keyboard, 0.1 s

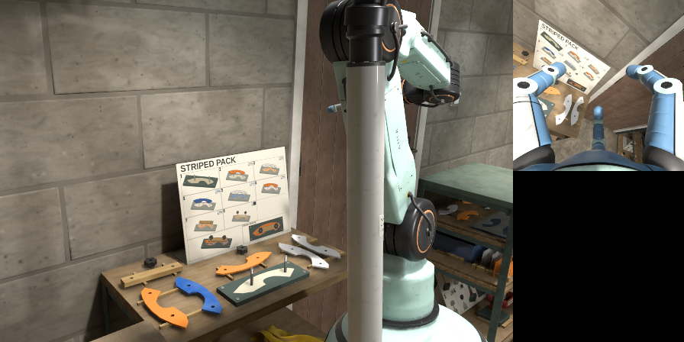R 237 144 1133, -63 31 71, 74 -4 67, 93, tips 0 -60 147, 45 26 147, -45 26 147. Base. Camera 1480, 1 27 96, 100 -2 0

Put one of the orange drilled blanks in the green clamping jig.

> x18 thumb 0 3 0 index -3 -2 0 middle 3 -2 0
